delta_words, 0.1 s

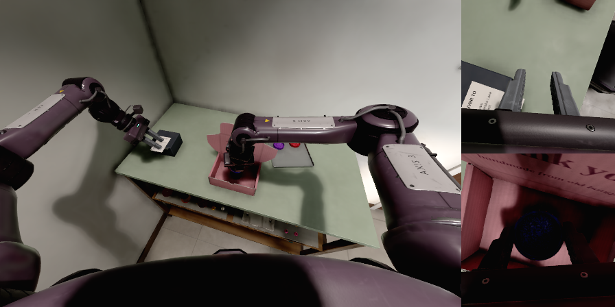R 28 563 369, -2 94 33, 100 0 7, 58. L -304 493 437, 58 82 2, 3 0 -100, 30. Base. Head -2 52. Camera 655, 0 79 61, 100 0 0

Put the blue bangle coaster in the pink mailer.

R left 1 down 35 away 7 tipaway 0 close 4 L right 1 tipaway 0 B500500500
